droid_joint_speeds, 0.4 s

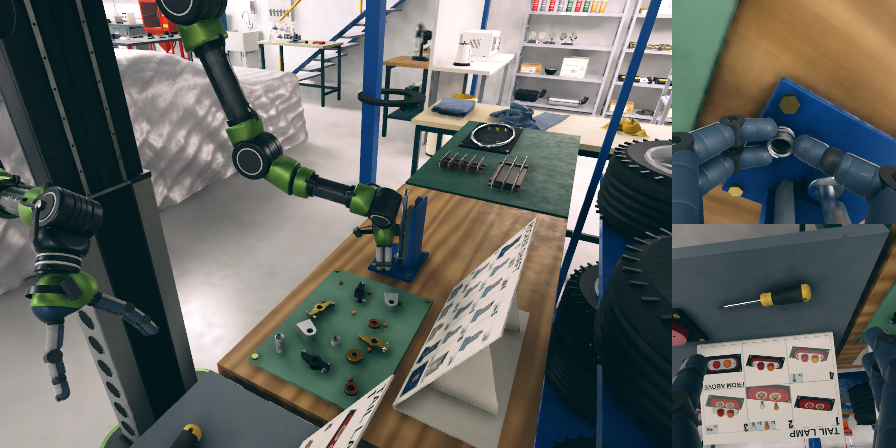R joints 0 -41 137 -44 -68 -70, 335 -290 1079, 57 0 -82, 0 100 0, 126, tips 0 -75 146, 12 74 147, -12 74 147. L joints 14 14 66 -39 -87 -73, 506 400 896, 5 2 -100, -42 91 -1, 12, tips 0 15 129, 12 -14 131, -12 -15 131. Torso joints 829. Base. Camera 875 -511 1581, -44 75 -49, 86 51 1

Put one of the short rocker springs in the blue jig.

[0.00, 0.00, 0.00, 0.00, 0.00, 0.00, 0.00, 0.000, 0.000, 0.000, 0.000, 0.000, 0.000, 0.000, 0.000, 0.000, 0.00, -0.16, 0.82, -0.02, -0.29, -0.68, 1.00, 0.000, 0.000, 0.000, 0.000, 0.000, 0.000, 0.000, 0.000, 0.000, 0.000, 0.000, 0.000, 0.000]
